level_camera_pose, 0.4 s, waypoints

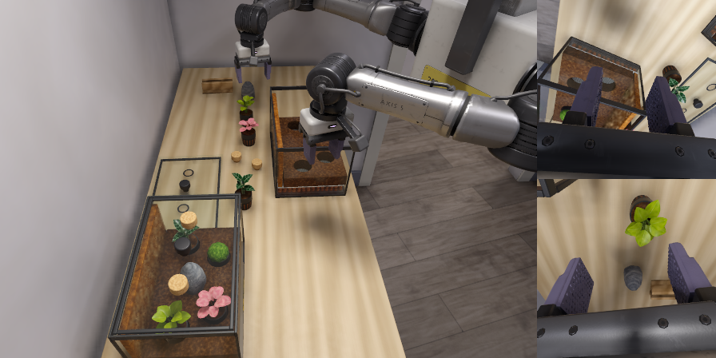R -49 554 1041, 0 100 0, -97 0 -25, 80. L 114 493 589, 0 100 0, -95 0 -31, 48. Base. Camera 739, 0 70 72, 100 0 0
R488638510500600500403500475080 L529623397500600500405500469048 B500500500

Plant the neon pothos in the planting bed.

R480651515500600500400500496080
